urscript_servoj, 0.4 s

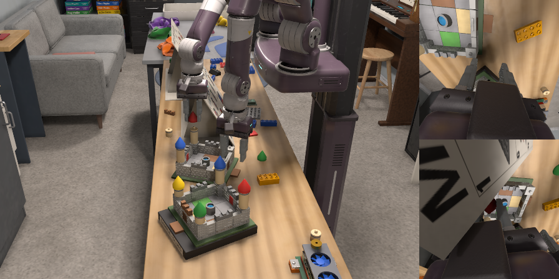R joints -49 52 15 69 0 43 146, 387 189 157, 0 0 -100, -99 12 0, 30. L joints 40 24 41 111 -1 4 -156, 272 370 116, 0 0 -100, -89 46 0, 48. Torso joints 802. Base. Camera 409 1455 770, -5 -87 -48, -100 6 0
servoj([-0.8562, 0.9040, 0.2676, 1.2084, 0.0019, 0.7541, 2.5449]) # right
rq_move(174) # right
servoj([0.7025, 0.4102, 0.7171, 1.9419, -0.0215, 0.0676, -2.7261]) # left
rq_move(126) # left
set_torso([0.802])
set_base([0.000, 0.000, 0.0000])

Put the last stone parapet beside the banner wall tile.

servoj([-0.8556, 0.9056, 0.2710, 1.2105, 0.0020, 0.7474, 2.5442]) # right
rq_move(255) # right
set_base([0.000, 0.000, 0.0001])
